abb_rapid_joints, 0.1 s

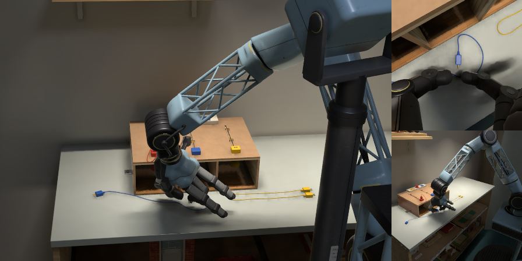R joints -5 35 48 112 122 -62 32, 581 316 28, 27 -29 -92, -61 -79 7, 14, tips 0 -19 158, 30 125 157, 0 17 160, -30 125 157. Torso joints 381. Base. Camera -853 616 985, 87 -19 -45, -21 -98 2
MoveAbsJ [-4.7,34.9,47.6,112.4,121.9,-61.7,32.3], vmax, fine, tool0;
g_MoveTo 13.6;
Set_thumb [0.0,-19.5,157.9];
Set_index [30.3,124.5,156.8];
Set_middle [0.0,17.5,160.3];
Set_ring [-30.3,124.7,157.0];
Set_torso [380.8];
Set_base [0.0,0.0,0.0];

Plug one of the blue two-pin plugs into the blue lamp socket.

MoveAbsJ [-4.5,34.9,47.6,112.8,121.6,-61.1,32.3], vmax, fine, tool0;
g_MoveTo 13.5;
Set_thumb [0.0,-19.2,158.5];
Set_index [30.3,124.3,157.2];
Set_middle [0.0,17.3,160.4];
Set_ring [-30.3,124.4,156.9];
Set_base [0.1,0.0,0.0];
